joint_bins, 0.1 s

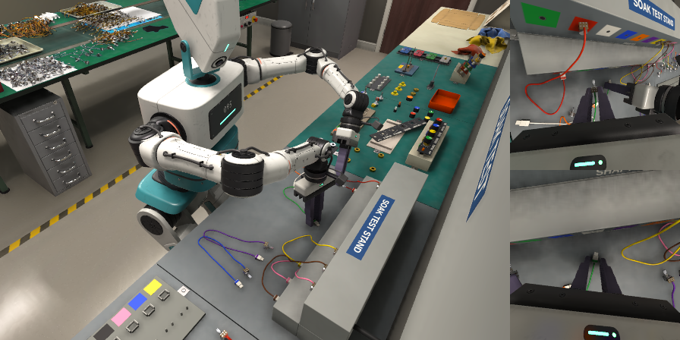R joints 103 15 -111 95 95 -74 105, 470 -49 13, 11 -6 -99, -46 -89 0, 24. L joints 95 44 -96 96 116 -58 37, 504 71 93, 6 -58 -81, -15 -81 57, 14. Torso joints 271. Base. Camera 581 -780 820, -30 70 -65, 91 41 2

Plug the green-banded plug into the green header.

128 128 128 128 128 128 128 0 128 128 128 128 128 128 128 0 128 128 128 128
